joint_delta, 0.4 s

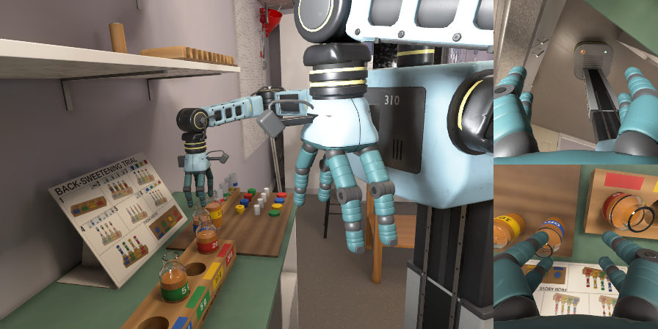R joints 87 77 -91 108 -92 86 144, 436 -360 176, 0 1 -100, 39 92 1, 62, tips 19 -39 131, 19 39 131, -19 39 131, -19 -39 131. L joints 113 64 -86 131 -66 101 -20, 331 200 331, 0 0 -100, 0 -100 0, 112, tips 19 66 131, 19 -66 131, -19 -66 131, -19 66 131. Torso joints 833. Base. Camera 517 514 485, -24 -94 -25, -96 26 -6

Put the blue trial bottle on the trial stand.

R478542500440492480433501t500500500i500500500m500501500r500499500 B500500500
